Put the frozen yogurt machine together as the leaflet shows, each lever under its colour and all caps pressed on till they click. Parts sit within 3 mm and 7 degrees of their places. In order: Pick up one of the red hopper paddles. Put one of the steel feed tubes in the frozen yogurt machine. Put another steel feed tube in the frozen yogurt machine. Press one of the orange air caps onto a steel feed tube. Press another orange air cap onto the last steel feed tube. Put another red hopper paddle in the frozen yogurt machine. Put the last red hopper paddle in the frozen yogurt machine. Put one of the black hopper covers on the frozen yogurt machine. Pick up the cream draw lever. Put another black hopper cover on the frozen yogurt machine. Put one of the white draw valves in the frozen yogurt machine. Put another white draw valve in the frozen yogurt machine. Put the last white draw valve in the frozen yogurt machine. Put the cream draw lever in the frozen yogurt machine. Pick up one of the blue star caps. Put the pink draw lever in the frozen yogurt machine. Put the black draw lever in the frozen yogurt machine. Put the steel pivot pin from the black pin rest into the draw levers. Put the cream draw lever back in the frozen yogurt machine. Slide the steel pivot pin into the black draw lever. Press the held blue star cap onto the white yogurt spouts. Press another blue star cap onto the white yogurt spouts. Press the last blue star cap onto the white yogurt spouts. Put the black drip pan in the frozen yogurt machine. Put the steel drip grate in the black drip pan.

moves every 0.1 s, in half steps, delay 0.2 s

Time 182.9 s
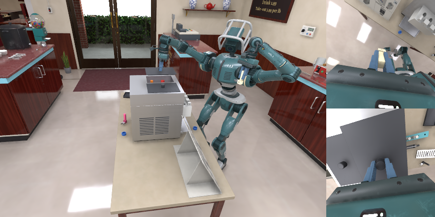C531 R496619583486599498485500599025e540588646 L623606525485599492456500590014e694594518

hold
hold
hold
R500508500
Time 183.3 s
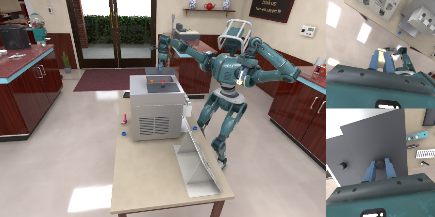C531 R496619584486599498485500599025e540588647 L623606525485599492457500590014e693594517

R500520500
R498534499
R500540497
R500534497
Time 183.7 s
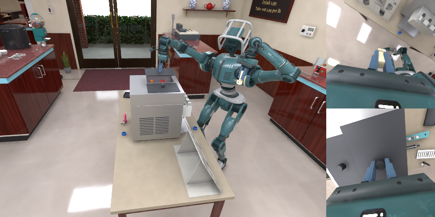C531 R496622583486599498485500599025e539589647 L623606525485599492457500590014e693594517

R500522497
R500510500
hold
hold
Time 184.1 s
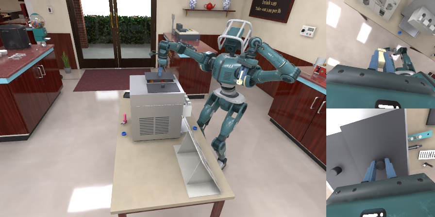C531 R496629583486599498485500599025e536592650 L623606524485599492457500590014e693594517

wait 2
R500500500
R502504501
R503508500498498499500
R503510500
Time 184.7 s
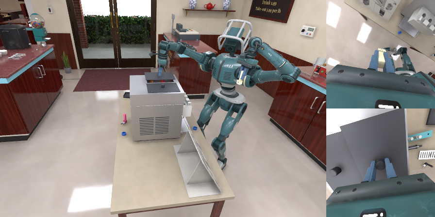C531 R496629583486599498485500599025e536593650 L623606525485599492457500590014e693594517

R502510501
R502510501
R500510500
R500510500
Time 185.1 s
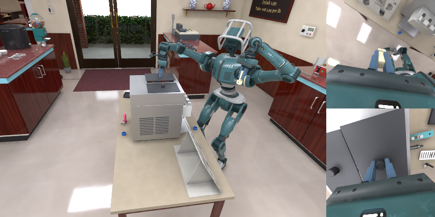C531 R496631583486599497484500599025e535594651 L623606525485599492457500590014e693594517

R500510500
R500510500
R500510500
R502508501
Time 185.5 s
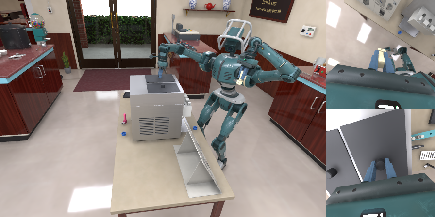C531 R496634583486599497484501599025e535595652 L623606525485599492457500590014e693594517

R502506501
R500508500
hold
hold
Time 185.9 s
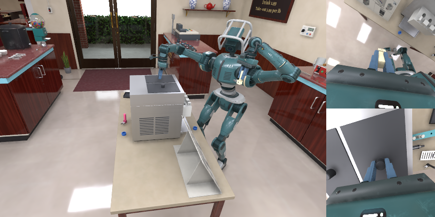C531 R496635583486599497484501599025e534595652 L623606525485598492457500590014e693594517

R500502500
R500500500500500500515
R500500500500500500512
R500498500
hold
R500496500
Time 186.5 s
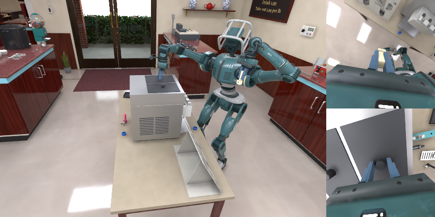C531 R496635583486599497484501599037e534595652 L623606525485599492457500590014e693594517

R500484500
R502466501
R499442510
R495424524500502503500
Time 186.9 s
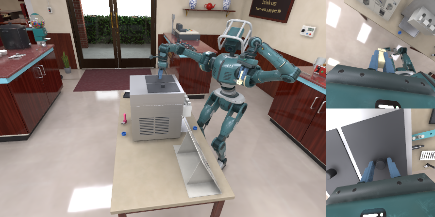C531 R496632583486599497484501599037e535594652 L623606525485599492457500590014e693594517

R490434545500504503500
R485458563502506504505e498478551
R480498581500506506500e485490585
R480534594501506508500
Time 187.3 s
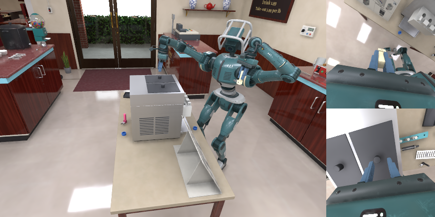C531 R495618590485599498486500599039e536588657 L623606524485599492457500590014e693594517

R479562598501508508500
R478576592501510508500
R479586585501510508500
R483590581501508508500e496540587
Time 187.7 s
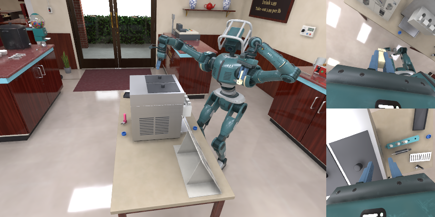C531 R490627610478598499492499600042e532593681 L623606525485599492457500590014e693594517

R484594576502508510500e503538579
R484596573501510511500
R484600571499510510500
R484600568499510510500
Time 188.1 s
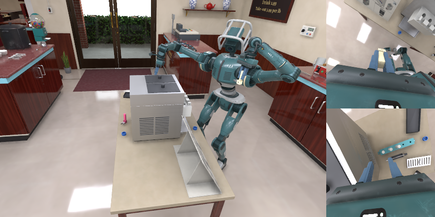C531 R486644626472596501498498600042e531600695 L623606525485599492457500590014e693594517

R485602566501508508500
R486602562501508508500
R487604558501508508500e514536539
R488602553499506507500e514532533
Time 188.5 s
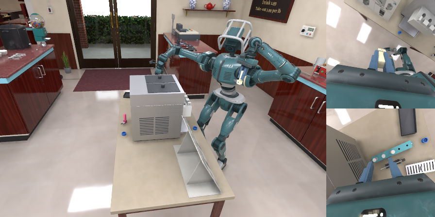C531 R482669643464593503506499600042e534614711 L623606525485599492457500590014e693594517

R492588543499504507500e510524522
R494572534499504504500e508524518
R494550522e505524512
R497532513500502503500
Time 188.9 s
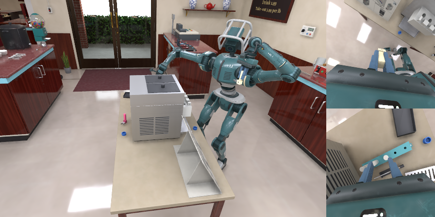C531 R480690653459591504510500599042e536620716 L623606525485599492457500590014e693594517

R499516504
hold
R500500500
hold
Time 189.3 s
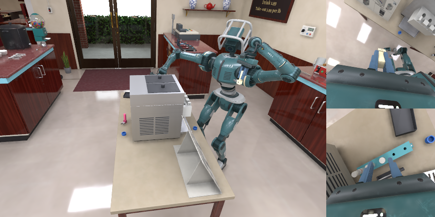C531 R479696656458591505511500599042e536622716 L623606525485599492457500590014e693594517

hold
R495516503
R490534505498500499500
R492546503
R495548503
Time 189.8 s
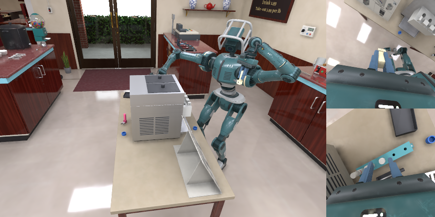C531 R479699656458591505511500599042e536622716 L623606525485599492457500590014e693594517

R499542502
R500532500
R500516500
hold
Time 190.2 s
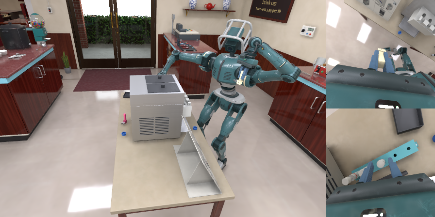C531 R478709656459591504511500599042e534625713 L623606525485599492457500590014e693594517

R500500500
R500500500500500500460
R500500500500500500460
R500500500500500500460
R500500500500500500467
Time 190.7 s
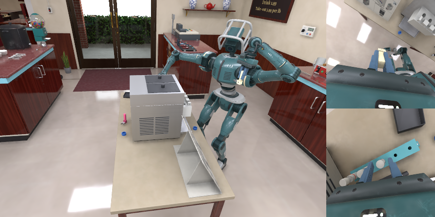C531 R478710657459591504511501599033e534625713 L623606525485599492457500590014e693594517

hold
hold
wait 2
R500484500
R501468498
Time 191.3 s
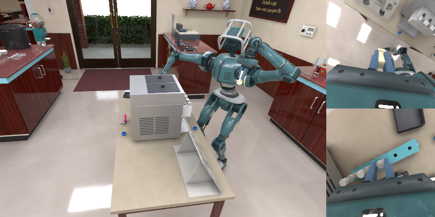C531 R478710657459591504511501599021e534625713 L623606525485599492457500590014e693594517

R510462498
R525462498
R552462495500498500500
R579462489
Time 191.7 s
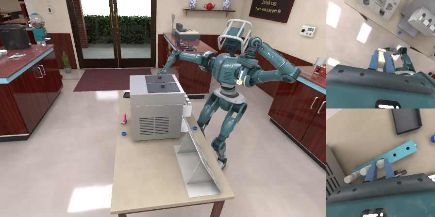C531 R479703656459591504511501599021e536624716 L623606525485599492457500590014e693594517

R594452480500498500500
R596440472500496500500
R593432466e505484504
R589426461501496498500e494476492
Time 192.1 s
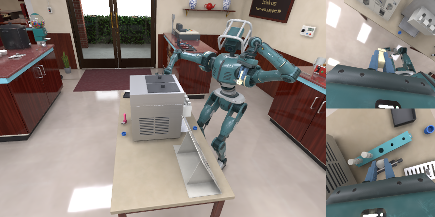C531 R497693653458591503509501600021e540623722 L623606525485599492457500590014e693594517

R583422456501496498500e484472478
R579420452501496498500e478464465
R574418448500494500500
R571416445500494500500
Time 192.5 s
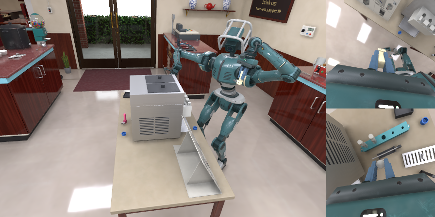C531 R516677645458591502506501600021e538617718 L623606525485599492457500590014e693594517

R568414443501496498500
R564414439501496498500
R560412433498494499500
R559412432498494499500e498426416
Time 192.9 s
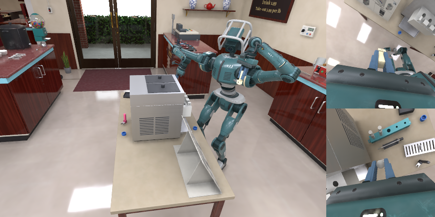C531 R531658633458591501502500600021e533605703 L623606525485599492457500590014e693594517

R556414429500494500500e508422414
R553416427500494500500
R548418423500494500500
R547420419500494500500e538428419
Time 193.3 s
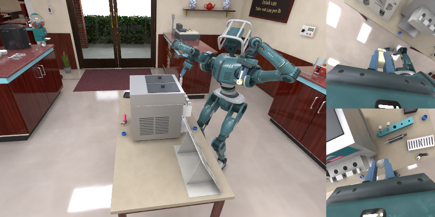C531 R544639618458591499498500600021e534589685 L623606525485599492457500590014e693594517

R542424412500494500500e548428423
R536430407499494502500e547448419
R527444399499494502500e552456415
R519458392500494500500e555464415
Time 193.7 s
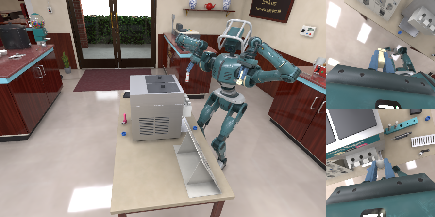C531 R554622600459591498494500600021e543576666 L623606525485599492457500590014e693594517

R505484393e542488415
R490514396497496500500e525512419
R472548407499494502500
R463572420499494502500
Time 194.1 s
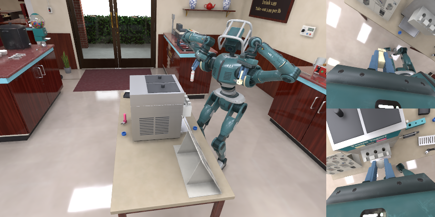C531 R557616577459591497490499600021e553572647 L623606525485598492457500590014e693594517

R456590435
R454596449499496502500
R459588465
R466572476
